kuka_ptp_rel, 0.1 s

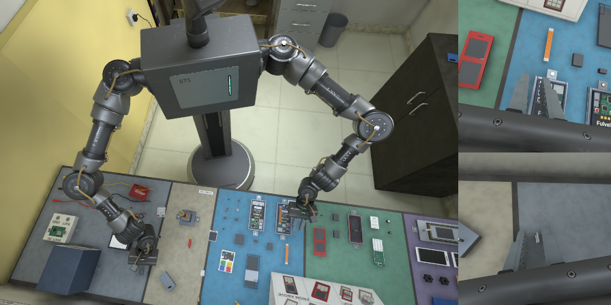R joints 58 38 -97 72 -24 -51 -71, 651 -411 26, 60 -37 -71, -22 -93 29, 21. L joints 77 45 -123 98 -12 -31 -72, 594 280 85, 59 -19 -79, -31 -95 0, 17. Torso joints 857. Base. Camera 644 2 1113, -40 5 -91, 17 98 -3

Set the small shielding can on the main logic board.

R: PTP_REL {A1 0.01, A2 1.00, A3 0.33, A4 0.97, A5 0.77, A6 1.20, A7 0.35}
L: PTP_REL {A1 -0.02, A2 -0.01, A3 0.00, A4 -0.09, A5 0.01, A6 0.08, A7 -0.01}
